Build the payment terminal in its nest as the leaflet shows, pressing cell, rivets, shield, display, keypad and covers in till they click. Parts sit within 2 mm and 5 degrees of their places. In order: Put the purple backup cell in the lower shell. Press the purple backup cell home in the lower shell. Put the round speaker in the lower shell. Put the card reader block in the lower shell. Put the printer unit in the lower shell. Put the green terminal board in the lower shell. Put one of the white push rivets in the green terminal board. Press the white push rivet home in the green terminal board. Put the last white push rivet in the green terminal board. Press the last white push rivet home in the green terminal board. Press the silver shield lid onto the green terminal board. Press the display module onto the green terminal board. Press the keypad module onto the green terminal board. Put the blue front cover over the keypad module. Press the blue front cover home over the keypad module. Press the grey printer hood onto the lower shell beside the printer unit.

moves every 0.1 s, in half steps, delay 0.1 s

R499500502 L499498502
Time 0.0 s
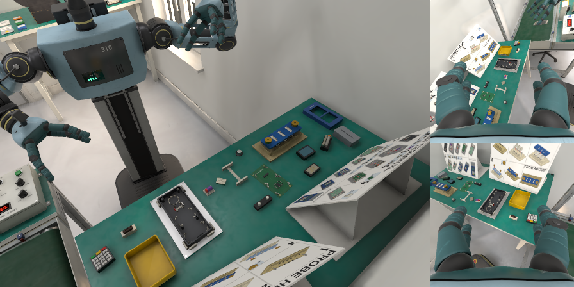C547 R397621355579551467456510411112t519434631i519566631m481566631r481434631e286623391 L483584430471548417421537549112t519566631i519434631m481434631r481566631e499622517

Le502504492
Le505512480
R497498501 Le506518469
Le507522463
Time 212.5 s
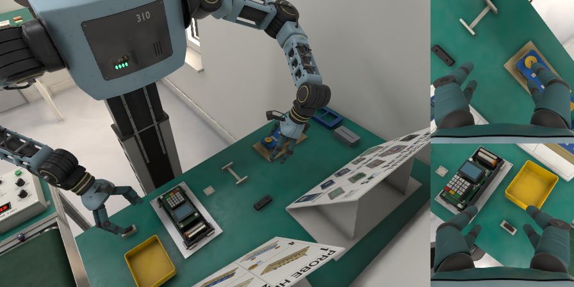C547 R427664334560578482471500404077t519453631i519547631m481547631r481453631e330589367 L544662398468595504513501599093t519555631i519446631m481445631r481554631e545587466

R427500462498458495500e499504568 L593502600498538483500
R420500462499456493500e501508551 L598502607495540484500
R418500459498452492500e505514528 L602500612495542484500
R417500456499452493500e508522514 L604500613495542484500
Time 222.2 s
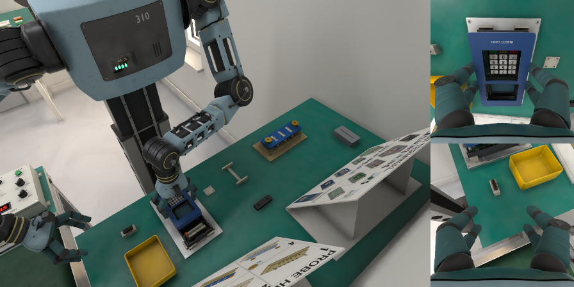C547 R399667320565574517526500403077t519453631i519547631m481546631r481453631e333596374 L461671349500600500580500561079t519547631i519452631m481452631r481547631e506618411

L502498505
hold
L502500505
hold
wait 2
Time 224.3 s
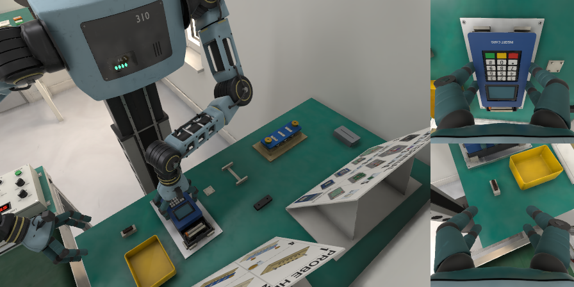C547 R399667320565574517526500403077t519453631i519547631m481547631r481453631e333596374 L462675350500600500580500561079t519547631i519452631m481452631r481547631e506618413

Lt500493501i500511501m500511501
hold
Lt500491501i500514501m500514501r500485501
Lt500490500i500515500m500515500r500484500
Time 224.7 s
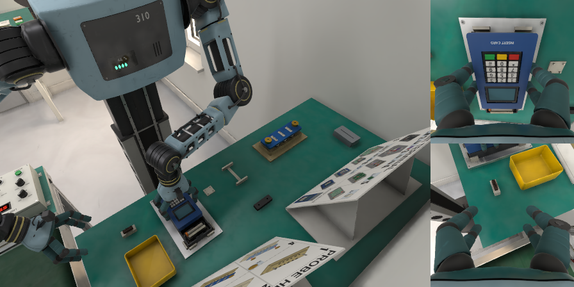C547 R399667320565574517526500403077t519453631i519547631m481547631r481453631e333596374 L461676350500600499580500560079t519547631i519452631m481452631r481548631e506618413

Lt500489500i500516500m500516500r500483500
hold
Lt500490501i500514501m500514501r500485501
L503516504t500492501i500512501m500512501r500487501
L503520504t500493501i500510501m500510501r500488501
Li500511501m500511501
Lt500490501i500514501m500514501r500485501
Lt500489500i500517500m500517500r500483500
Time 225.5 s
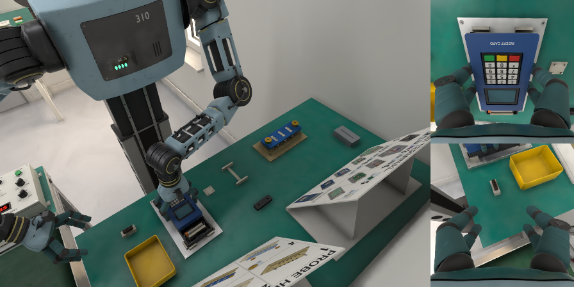C547 R399667320565574517526500403077t519453631i519547631m481547631r481453631e333596374 L461677350500600499580500560080t519547631i519452631m481452631r481547631e506619413

Lt500488500i500518500m500518500r500482500
hold
Lt500490500i500516500m500516500r500483500
Lt500491501i500514501m500514501r500486501
L502516501t500492501i500512501m500512501r500487501
L502518501t500493501i500511501m500511501r500488501
Lt500492501i500513501m500513501r500486501
L503518504t500489500i500516500m500516500r500483500
Lt500488500i500518500m500518500r500481500
Lt500487500i500519500m500519500r500480500
Lt500489500i500517500m500517500r500482500
Lt500490500i500515500m500515500r500484500
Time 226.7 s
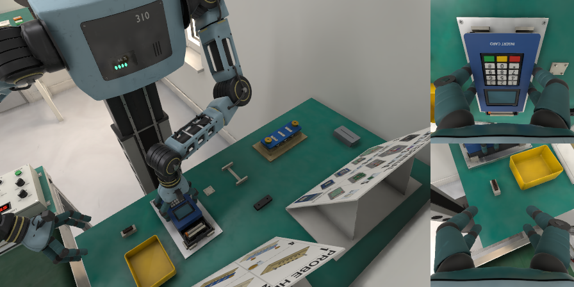C547 R399667320565574517526500403077t519453631i519547631m481546631r481453631e333596374 L461678350500600499580500560079t519547631i519452631m481452631r481547631e506619413

L503514502t500492501i500512501m500512501r500487501
L503500502t500493501i500511501m500511501r500488501
L503486502t500495501i500508501m500508501r500492501
L503484502t500498500i500503500m500503500r500497500
Lt500501500i500499500m500499500r500501500
L501492503t500503500i500497500m500497500r500503500
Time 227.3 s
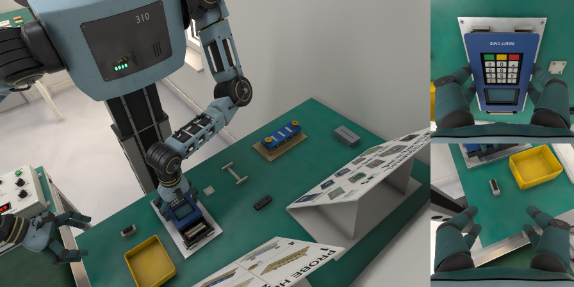C547 R399667320565574517526500403077t519453631i519547631m481546631r481453631e333596374 L462676350500600500580500560081t519548631i519451631m481451631r481548631e506619413

Lt500505500i500496500m500496500r500505500
Lt500514500i500487500m500487500r500514500
Lt500511500i500491500m500491500r500511500
Lt500507500r500507500
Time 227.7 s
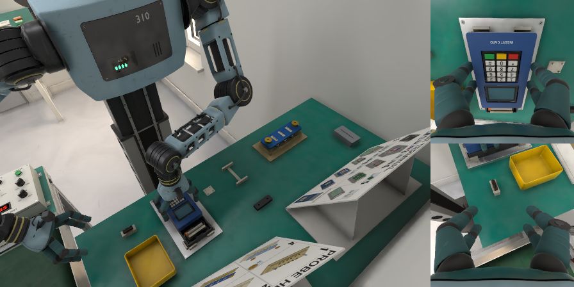C547 R399667320565574517526500403077t519453631i519547631m481546631r481453631e333596374 L462676350500600500580500561098t519557631i519443631m481443631r481556631e506618413

hold
Lt500499500
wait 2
L501484503
L501468503t500495500i500505500m500504500r500495500
L501454503
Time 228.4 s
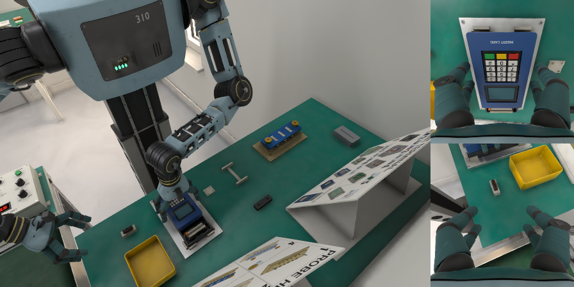C547 R399667320565574517526500403077t519453631i519547631m481546631r481453631e333596374 L462675350500600500580500561104t519560631i519440631m481440631r481560631e506618413

L501452503503500502500t500495500i500505500m500504500
L498464503511500509500t500495500i500505500m500504500r500496500
L498478503522500517500t500495500i500505500m500504500r500496500
L498490503529500521500t500495500i500505500m500504500r500496500
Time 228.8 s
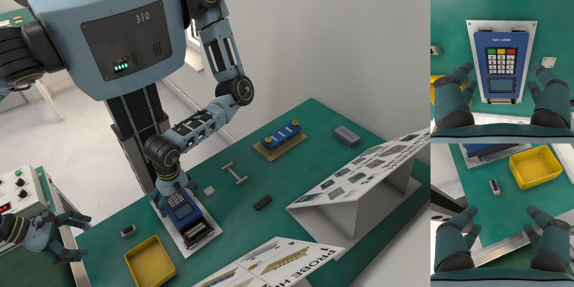C547 R399667320565574517526500403077t519453631i519547631m481546631r481453631e333596374 L462668350499600501580500561092t519554631i519446631m481445631r481555631e507618412

L498496503534500526500t500495500i500505500m500504500r500496500
L496498503535502527500t500495500i500505500m500504500r500496500
L498500503535500527500t500495500i500505500m500504500r500496500
L495500504530500524500t500495500i500505500m500504500r500496500
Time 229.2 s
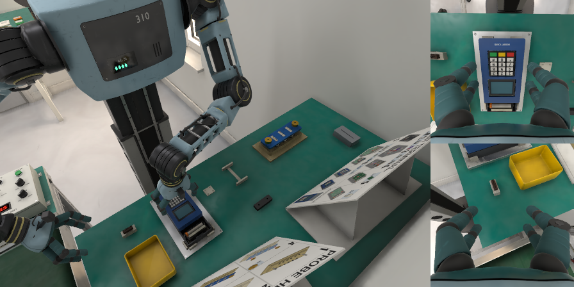C547 R399667320565574517526500403077t519453631i519547631m481546631r481453631e333596374 L461667351487597518580500561080t519548631i519451631m481449631r481551631e505616408

L497500505526500519500t500495500i500505500m500504500r500496500
L498500503516500513500t500495500i500505500m500504500r500496500
Lt500495500i500505500m500504500r500496500
L501498503t500495500i500505500m500504500r500496500
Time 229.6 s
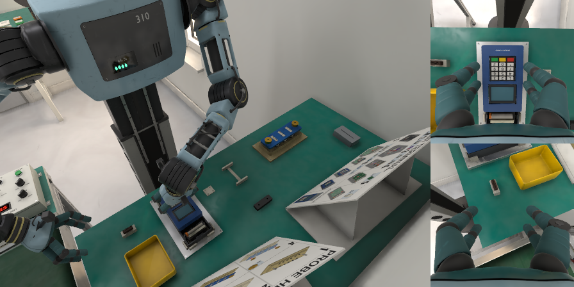C547 R399667320565574517526500403077t519453631i519547631m481546631r481453631e333596374 L460667351476591533580500560069t519542631i519456631m481453631r481547631e502615405

Lt500495500i500505500m500504500r500495500
Lt500495500i500505500m500504500
Lt500495500i500505500m500504500r500495500
Lt500495500i500505500m500505500r500495500
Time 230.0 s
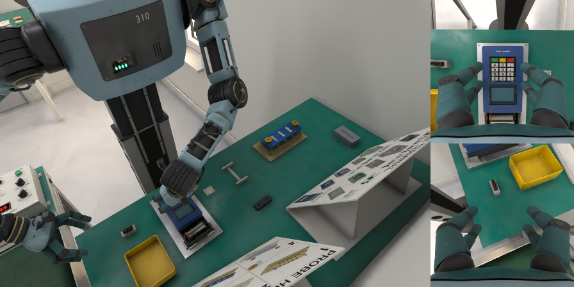C547 R399667320565574517526500403077t519453631i519547631m481546631r481453631e333596374 L460667351474591533580500560058t519536631i519462631m481457631r481542631e502614404

Lt500495500i500505500m500505500r500495500
Lt500495500i500505500m500505500r500495500
Lt500495500i500505500m500505500r500495500
L501500503t500495500i500505500m500505500r500495500
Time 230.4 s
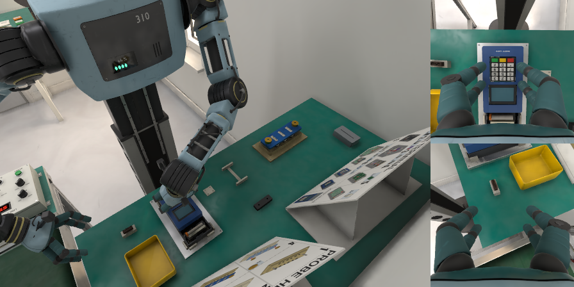C547 R399667320565574517526500403077t519453631i519547631m481547631r481453631e333596374 L460667351474591533580500560047t519530631i519467631m481462631r481537631e502614404

L501504503t500495500i500505500m500505500r500495500
L501510503t500495500i500505500m500505500r500495500
L501514503t500495500i500505500m500505500r500495500
L501514503t500495500i500505500m500505500r500495500
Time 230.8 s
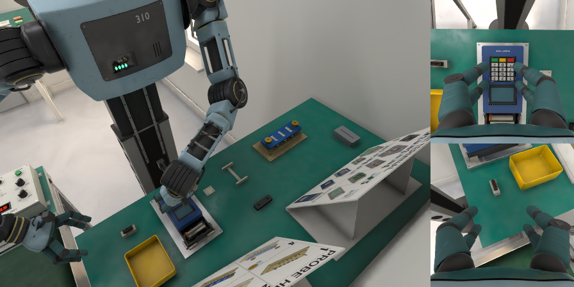C547 R399667320565574517526500403077t519453631i519547631m481547631r481453631e333596374 L460668351474591533580500561035t519524631i519472631m481468631r481531631e502614404

L501514503t500495500i500506500m500505500r500494500
L501518503t500495500i500505500m500506500
L501522503t500495500i500505500
L501526503t500495500i500505500
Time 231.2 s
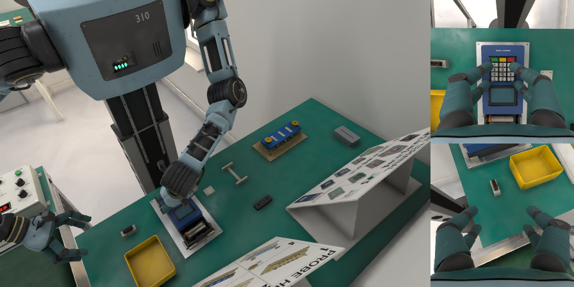C547 R399667320565574517526500403077t519453631i519547631m481547631r481453631e333596374 L460669351475591533580500561023t519518631i519478631m481470631r481530631e502614404

L501530503502500501500t500495500i500505500
L503500499500500500500t500495500i500505500r500495500
Lt500495500i500505500r500499500
Lt500495500i500505500m500501500r500499500
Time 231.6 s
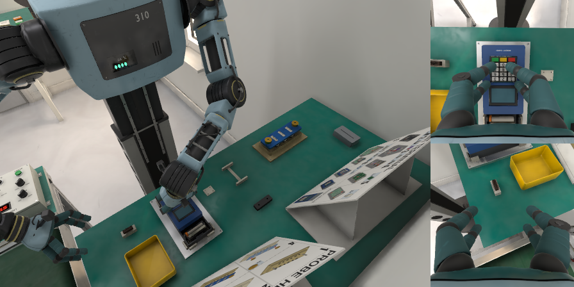C547 R399667320565574517526500403077t519453631i519547631m481546631r481453631e333596374 L460669351475591532580500561012t519512631i519484631m481470631r481531631e501614404

Lt500495500i500505500r500501500
Lt500495500i500505500m500499500
Li500505500
L500498504i500505500
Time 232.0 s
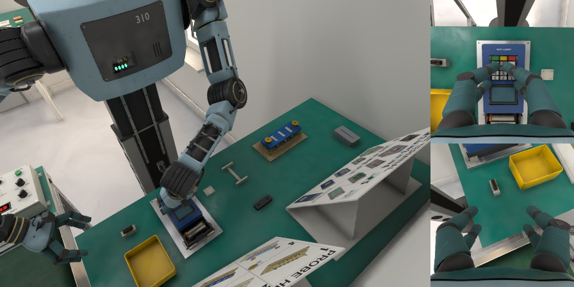C547 R399667320565574517526500403077t519453631i519547631m481546631r481453631e333596374 L460669351475591533580500560000t519506631i519489631m481472631r481530631e502614404

L501484503m500501500r500499500
L501468503t500492496i500512494m500513497r500487497
L501468503t500496498i500505497m500507499r500493499
Lt500496498i500505497
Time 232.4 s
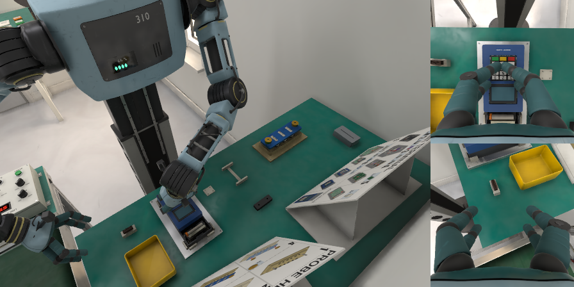C547 R399667320565574517526500403077t519453631i519547631m481546631r481453631e333596374 L460667351475591533580500560000t519505632i519492632m481473631r481528631e502614404

Lt501500500i500504500m500503501r500498501
Lt501500500r500498501
Lt500499500m500503501r500497501
Lt499499499i500504499m500504500r500496500
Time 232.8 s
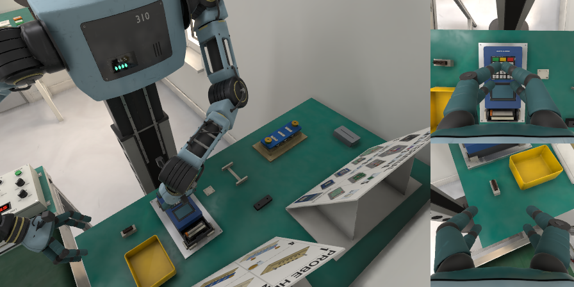C547 R399667320565574517526500403077t519453631i519547631m481546631r481453631e333596374 L460665351475591533580500561000t519505632i519492632m481480631r481522631e502614404

L504498505t499509499i500492499r500495500
L522494514498494499500t500518499i500480499m500491500r500508500
L545492525497488498500t500530500i500468499m500478500r500521500e547504531
L577488538495478497500t500538500i500462499m500466500r500533500e586498550
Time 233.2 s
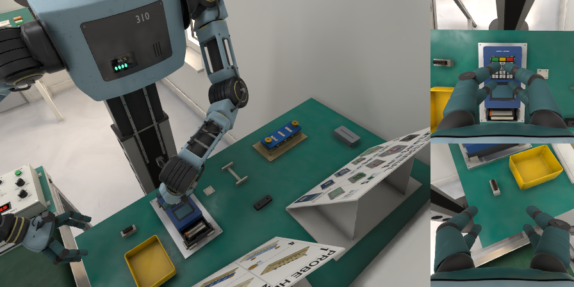C547 R399667320565574517526500403077t519453631i519547631m481546631r481453631e333596374 L461664351475591533579500561010t518513631i519487632m481482631r481519631e503614405

L602484550494472494500t500532500i500468499m500470500r500530500e609490568
L622480561494466494500
L631478569495462493500
L637478570495460493500
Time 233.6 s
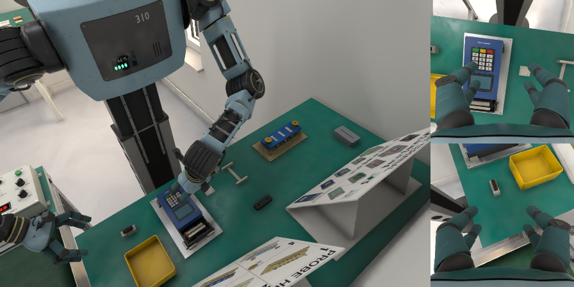C547 R400667320565574517526500403077t519453631i519547631m481546631r481453631e333596374 L475662357473593526571501571086t518552632i519449631m481449632r481551632e517614414

L639478571496460491500r500501500
L641476572496460491500
L643476573496460491500
L643476573497460489500
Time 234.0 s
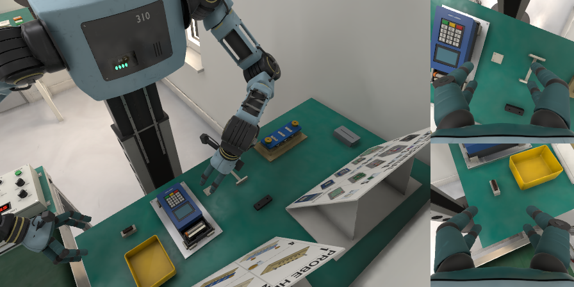C547 R399667320565574517526500403077t519453631i519547631m481547631r481453631e333596374 L496659368473595517554501584092t518554631i519446631m481446631r481554631e530612432

L644478571497460489500
L641478572497460489500
L640478569498460487500
L639476571498460487500
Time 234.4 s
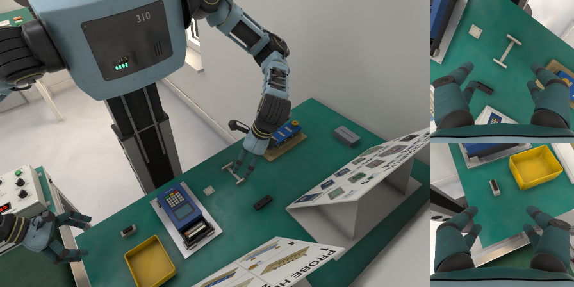C547 R400667320565574517526500403077t519453631i519547631m481547631r481453631e333596374 L518655378475596508534501594092t518554631i519446631m481446631r481554631e538605450

L640476569498460487500
L640476569500460488500
L640476569500460488500
L640476569501460487500
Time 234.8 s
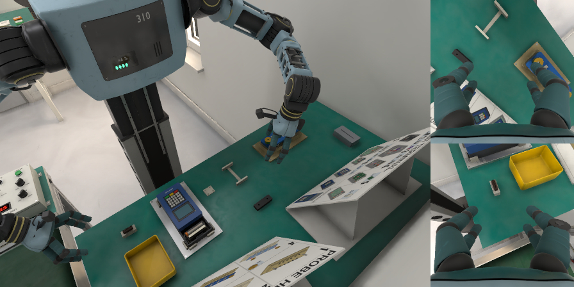C547 R400667320565574517526500403077t519453631i519547631m481547631r481453631e333596374 L540652389479598502512500599092t518554631i519446631m481446631r481554631e542595464

L640476569501460487500
L639476571502460488500
L638476568502460488500
L638476568502460488500
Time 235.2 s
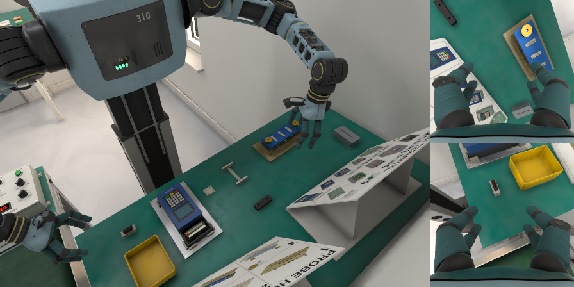C547 R400667320565574517526500403077t519453631i519547631m481547631r481453631e333596374 L562648400485599499491500600092t518554631i519446631m481446631r481554631e544585472

L638476568503460486500
L638476568503460486500
L637476567505460487500
L631478564504462489500
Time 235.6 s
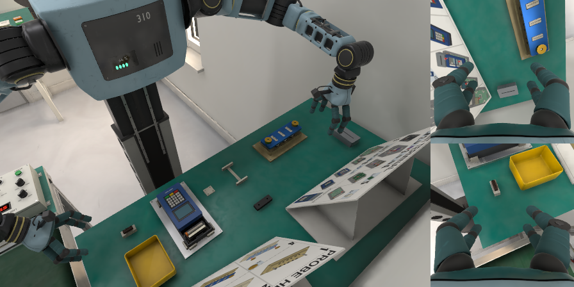C547 R400667320565574517526500403077t519453631i519547631m481546631r481453631e333596374 L584645410492600497469500595092t518554631i519446631m481446631r481554631e545581473

L618480559506466490500
L598484550505472491500
L575488537505478491500
L546492524
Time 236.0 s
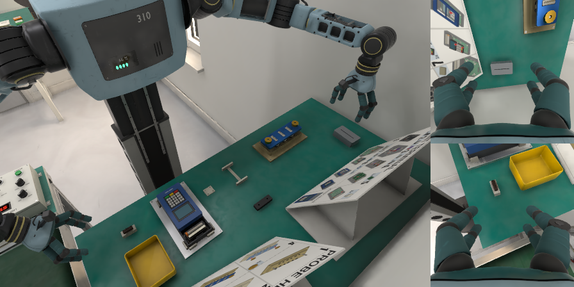C547 R400667320565574517526500403077t519453631i519547631m481546631r481453631e333596374 L604641420497600498452500588092t518554631i519446631m481446631r481554631e546582469

L521496512503492495500
L507498504
hold
hold
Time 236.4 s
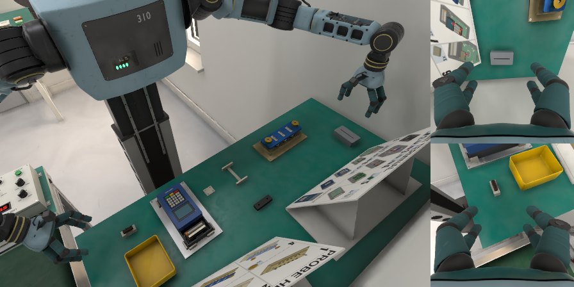C547 R400667320564574517526500403077t519453631i519547631m481546631r481453631e333596374 L610641423499600500446500584092t518554631i519446631m481446631r481554631e547582466

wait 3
L497498501
L496498500
hold
hold
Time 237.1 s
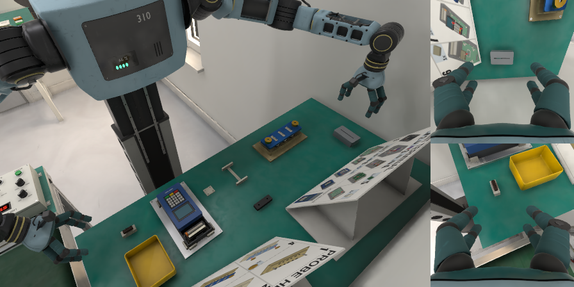C547 R400667320564574517526500403077t519453631i519547631m481546631r481453631e333596374 L610641423500600500446500584092t518554631i519446631m481446631r481554631e547582466

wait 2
L497500501
Re497504501 L497506501e501510498
R497498501e496510503 L497514501e501520498
Re494516506 L499524502e501528498
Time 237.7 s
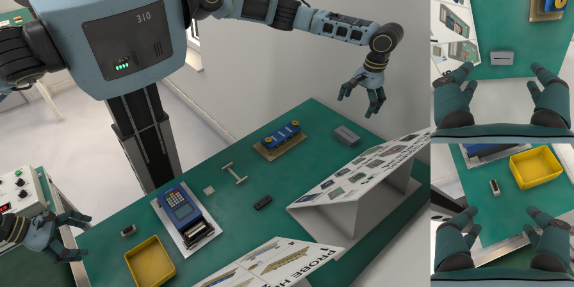C547 R400667320564574517526500403077t519453631i519547631m481546631r481453631e333596374 L610641422500600500446500584092t518554631i519446631m481446631r481554631e547583466

Re493522508 L499532502e501534498
R499498502e492526507 L499538502e501540498
Re491530509 L497544501e501546498
Re491534509 L497550501e501552498
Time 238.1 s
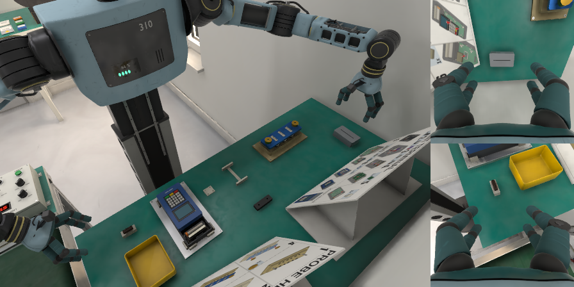C547 R400667320564575517526500403077t519453631i519547631m481546631r481453631e332599375 L610647423500600500446500584092t518554631i519446631m481446631r481554631e547587466

Re491538509 L497554501e501554498
Re492540510 L497556501e501558498
Re493542508 L497556501e501556498
Re493542508 L497556501e501556498
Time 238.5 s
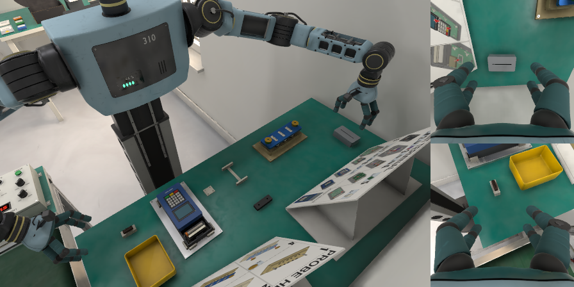C547 R400667320564575517526500403077t519453631i519547631m481546631r481453631e331604376 L610655423500600500446500584092t518554631i519446631m481446631r481554631e547596466

Re494542506 L497554501e501556498
Re494542506 L499552502e501554498
Re495542504 L499546502e500552500
R499502502e495538504 L499542502e500546500
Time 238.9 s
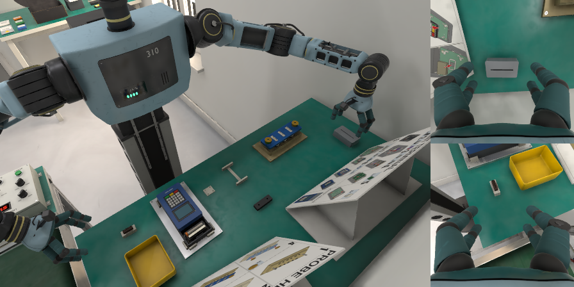C547 R400667320564575517526500403077t519453631i519547631m481547631r481453631e330611377 L610664423500600500446500584092t518554631i519446631m481446631r481554631e547605466

Re496534503 L497534501e500538500
L497526501e499530502
L497518501e503518499
hold
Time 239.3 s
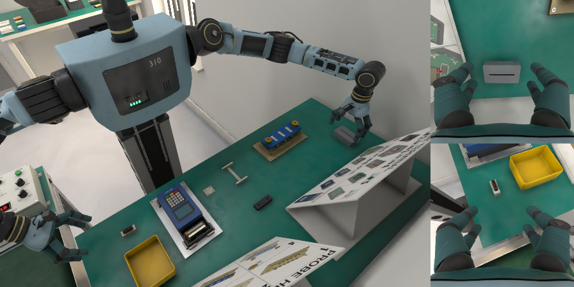C547 R400667320564575517526500403077t519453631i519547631m481547631r481453631e329616378 L610669423500600500446500584092t518554631i519446631m481446631r481554631e547611466

hold
hold
hold
L499514502
L499530502
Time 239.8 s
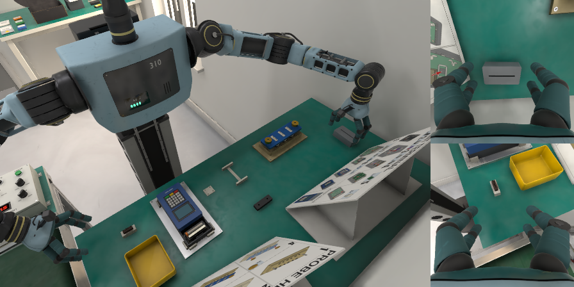C547 R400667320564574517526500403077t519453631i519547631m481547631r481453631e329617378 L610670422500600500446500584092t518554631i519446631m481446631r481554631e547612466

L497544501
L498548499
L498542499
L497532501
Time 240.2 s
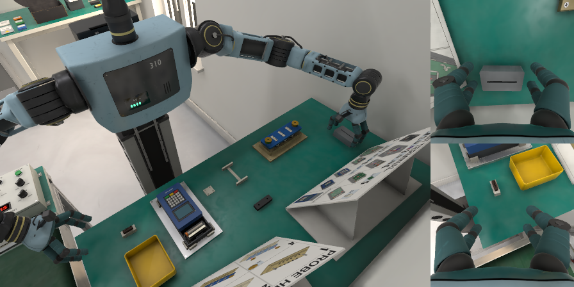C547 R400667320564574517526500403077t519453631i519547631m481546631r481453631e329617378 L610677422500600500446500584092t518554631i519446631m481446631r481554631e547614465

L497520501
hold
L499504502
Lt500495500i500506500m500505500r500495500
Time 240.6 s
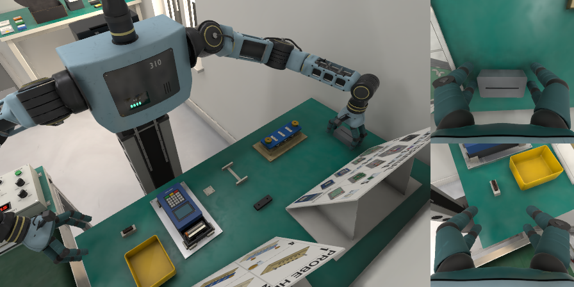C547 R400667320565574517526500403077t519453631i519547631m481546631r481453631e329617378 L610680422500600500446500584092t518554631i519446631m481446631r481554631e546616464

Lt500498500i500505501m500504501r500496501
Lt500487501i500521501m500520501r500480501
Lt500496500i500505500m500504500r500496500
Lt500497499i500503499m500497499r500503499
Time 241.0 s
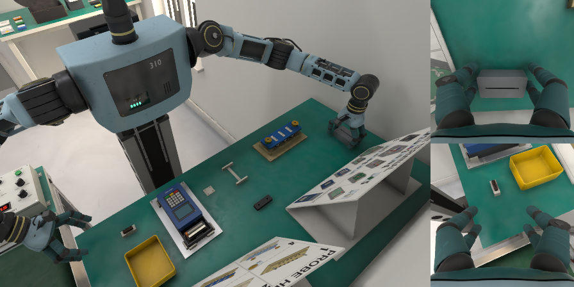C547 R400667320564574517526500403077t519453631i519547631m481546631r481453631e329617378 L610680422500600500446500584074t518547632i519456632m481452632r481548632e546616464

Lt500500499i500502499m500503499r500497499
Lt500486499i500522497m500523499r500477499
Lt500473496i500541490m500543493r500457493
L497494501t500473496i500539489m500544492r500456492
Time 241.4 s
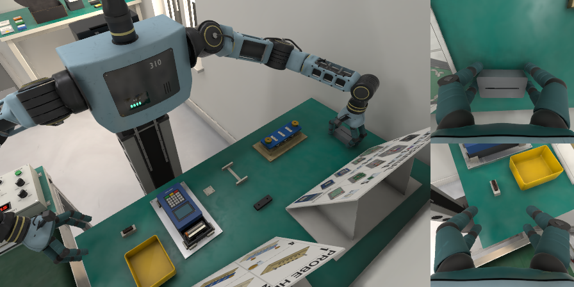C547 R400667320564574517526500403077t519453631i519547631m481547631r481453631e329617378 L610680422500600500446500584056t518539631i519467631m481453631r481547631e546616464

L497480501t500511501i500482502m500504500r500496500
L499462502i500468505
L499446502t500521502i500466506r500495500
L497440501m500506500r500493500
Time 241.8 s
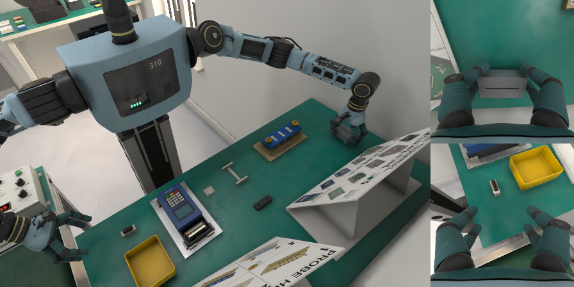C547 R400667320564574517526500403077t519453631i519547631m481546631r481453631e329617378 L610677422500600500446500584058t518540632i519466631m481452631r481548631e547615465

L497452501m500507500
Lm500508500r500492500
Lm500509500r500491500
Lm500510500
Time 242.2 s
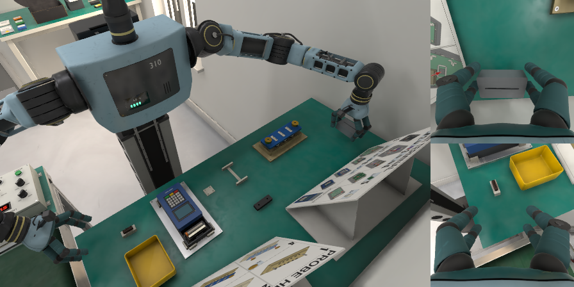C547 R400667320565574517526500403077t519453631i519547631m481546631r481453631e329617378 L610671422500600500446500584071t518544631i519457631m481452631r481548631e547612466

Lm500511500r500490500
Lr500489500
L496498500m500512500r500488500
L484498491500496500500
L470496481500490500500m500513500r500487500
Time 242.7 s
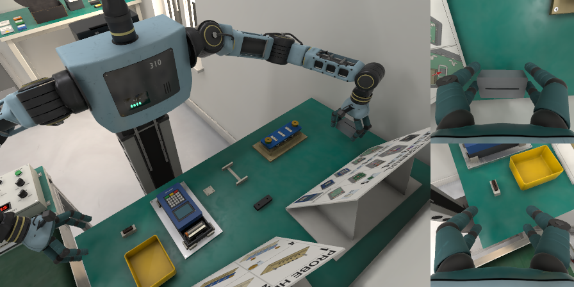C547 R400667320564574517526500403077t519453631i519547631m481546631r481453631e329617378 L610670422500600500446500584072t518544631i519456631m481452631r481548631e547612466

L449496465500482500500m500514500r500486500
L429494451500474500500
L408494435499468502500m500515500r500485500
L392492423499462502500m500516499r500484499
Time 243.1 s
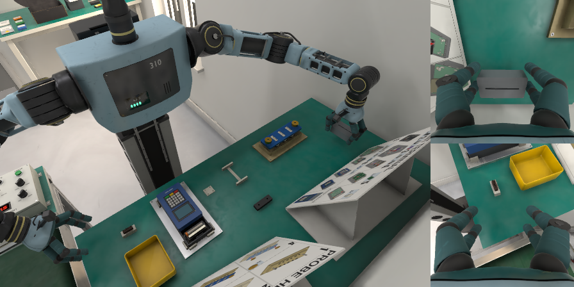C547 R400667320564575517526500403077t519453631i519547631m481546631r481453631e329617378 L602670417500600500438500578072t518544631i519456631m481452631r481548631e546612468

L381492418499458502500
L376492415499456502500m500517499r500483499
L374492414499456502500m500518500r500482500
L375494412499456502500
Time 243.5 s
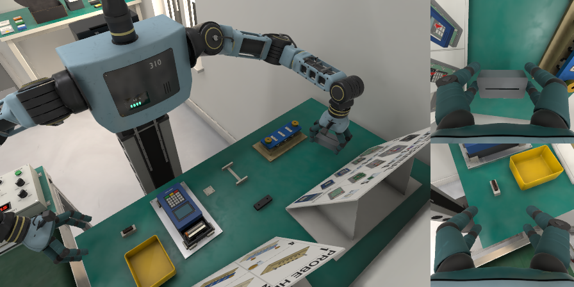C547 R400667320564575517526500403077t519453631i519547631m481546631r481453631e329617378 L585669404500600500422500563072t518544631i519456631m481453630r481547630e545614469

L375492412499456502500m500519500r500481500
L377492413499456502500r500480500
L377492413497456501500m500520500
L377492413497456501500m500521500r500479500e491546431
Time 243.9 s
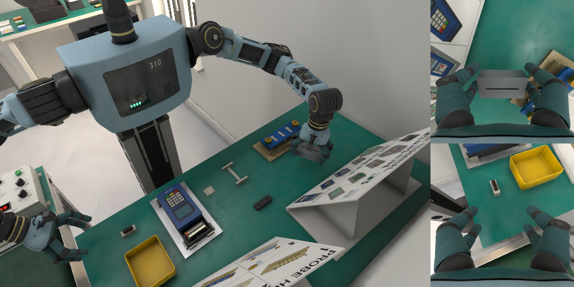C547 R400667320564575517526500403077t519453631i519547631m481546631r481453631e329617378 L565668390500600501410500543072t518544631i519456631m481453631r481547631e544621464

L377492413499456502500r500479499e495534424
L377490413499456502500m500522499r500478499e498522417
L376490415499456502500m500523499e503508412
L376490415500456500500r500477499e505496409
